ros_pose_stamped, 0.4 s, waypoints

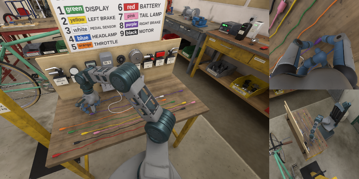R 553 153 41, -8 4 -100, 99 -10 -9, 13, tips 0 -16 157, 45 0 157, 0 16 157, 23 0 98. Base. Head -27 43. Camera 13 125 671, 64 -34 -69, -46 -89 0
pose: {position: {x: 0.5528, y: 0.1528, z: 0.0407}, orientation: {x: -0.741, y: -0.670, z: 0.018, w: 0.043}}
gripper: {position: 0.0129}
thumb: {thumb_x: 0.0000, thumb_y: -0.0160, thumb_z: 0.1572}
index: {index_x: 0.0447, index_y: 0.0000, index_z: 0.1572}
middle: {middle_x: 0.0000, middle_y: 0.0160, middle_z: 0.1574}
ring: {ring_x: 0.0235, ring_y: 0.0000, ring_z: 0.0982}
base: {forward: 0.0000, left: 0.0000, turn_left: 0.000}
head: {pan: -0.479, tilt: 0.758}

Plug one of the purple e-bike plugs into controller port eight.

pose: {position: {x: 0.5533, y: 0.1537, z: 0.0247}, orientation: {x: -0.741, y: -0.666, z: 0.059, w: 0.063}}
gripper: {position: 0.0126}
index: {index_x: 0.0448, index_y: 0.0000, index_z: 0.1571}
middle: {middle_x: 0.0000, middle_y: 0.0161, middle_z: 0.1573}
ring: {ring_x: 0.0234, ring_y: 0.0000, ring_z: 0.0981}
head: {pan: -0.476, tilt: 0.757}
